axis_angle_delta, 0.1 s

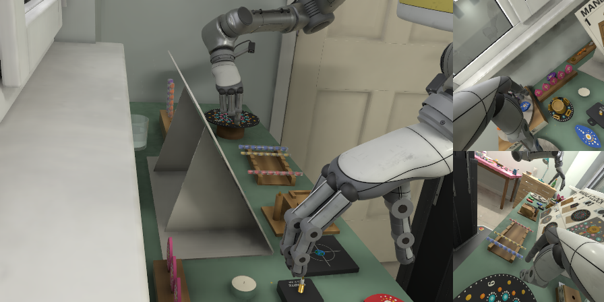R 410 -281 84, -17 1 -99, 4 100 0, 8, tips 16 33 134, 17 68 136, 7 47 80, -11 43 71. L 434 468 199, 0 0 -100, -100 0 0, 104, tips 9 10 133, 25 -112 135, 6 -113 135, -11 -113 131. Base. Camera 647 840 463, -18 -91 -38, -98 16 9

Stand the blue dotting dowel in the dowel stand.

right position: -3.4 3.2 -1.0; rotation: 0.08 1.00 0.03 14.6; gripper: 0.8; thumb: 0.0 -0.1 0.0; index: 0.1 -0.1 0.0; middle: 0.0 0.0 0.0; ring: 0.0 0.0 0.0
left position: 0.0 0.0 0.0; rotation: -0.59 -0.81 0.05 0.1
base: 0.0 0.0 0.0
